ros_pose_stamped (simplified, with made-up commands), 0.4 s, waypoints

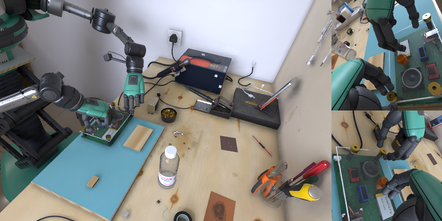R 548 -29 61, 1 0 -100, 63 78 1, 50, tips 15 14 124, 23 79 126, 7 79 125, -10 40 66, -21 39 59. L 588 105 64, 1 0 -100, -44 90 0, 20, tips 15 -29 124, 23 -65 125, 6 -64 125, -10 -40 64, -22 -39 58. Base. Camera 926 -399 558, -27 72 -64, 91 41 7
right_pose: {position: {x: 0.5478, y: -0.0293, z: 0.0610}, orientation: {x: 0.332, y: 0.943, z: 0.001, w: 0.006}}
right_gripper: {position: 0.0498}
right_thumb: {thumb_x: 0.0147, thumb_y: 0.0142, thumb_z: 0.1243}
right_index: {index_x: 0.0233, index_y: 0.0788, index_z: 0.1256}
right_middle: {middle_x: 0.0067, middle_y: 0.0792, middle_z: 0.1254}
right_ring: {ring_x: -0.0098, ring_y: 0.0400, ring_z: 0.0662}
right_little: {little_x: -0.0211, little_y: 0.0390, little_z: 0.0594}
left_pose: {position: {x: 0.5878, y: 0.1049, z: 0.0636}, orientation: {x: -0.224, y: 0.975, z: -0.001, w: 0.004}}
left_gripper: {position: 0.0202}
left_thumb: {thumb_x: 0.0151, thumb_y: -0.0293, thumb_z: 0.1240}
left_index: {index_x: 0.0233, index_y: -0.0646, index_z: 0.1255}
left_middle: {middle_x: 0.0062, middle_y: -0.0643, middle_z: 0.1254}
left_ring: {ring_x: -0.0097, ring_y: -0.0405, ring_z: 0.0638}
left_little: {little_x: -0.0217, little_y: -0.0394, little_z: 0.0578}
base: {forward: 0.0000, left: 0.0000, turn_left: 0.000}

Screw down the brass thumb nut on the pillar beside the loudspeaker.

right_pose: {position: {x: 0.5472, y: -0.0308, z: 0.0526}, orientation: {x: 0.332, y: 0.943, z: -0.004, w: 0.004}}
right_gripper: {position: 0.0502}
right_thumb: {thumb_x: 0.0144, thumb_y: 0.0145, thumb_z: 0.1244}
right_index: {index_x: 0.0235, index_y: 0.0791, index_z: 0.1259}
right_middle: {middle_x: 0.0057, middle_y: 0.0802, middle_z: 0.1255}
right_ring: {ring_x: -0.0098, ring_y: 0.0400, ring_z: 0.0663}
right_little: {little_x: -0.0209, little_y: 0.0390, little_z: 0.0595}
left_pose: {position: {x: 0.5873, y: 0.1043, z: 0.0626}, orientation: {x: -0.569, y: 0.822, z: -0.001, w: -0.002}}
left_gripper: {position: 0.0205}
left_thumb: {thumb_x: 0.0148, thumb_y: -0.0289, thumb_z: 0.1240}
left_index: {index_x: 0.0233, index_y: -0.0640, index_z: 0.1255}
left_middle: {middle_x: 0.0067, middle_y: -0.0647, middle_z: 0.1253}
left_ring: {ring_x: -0.0097, ring_y: -0.0404, ring_z: 0.0661}
left_little: {little_x: -0.0209, little_y: -0.0394, little_z: 0.0594}
base: {forward: 0.0000, left: -0.0001, turn_left: 0.000}
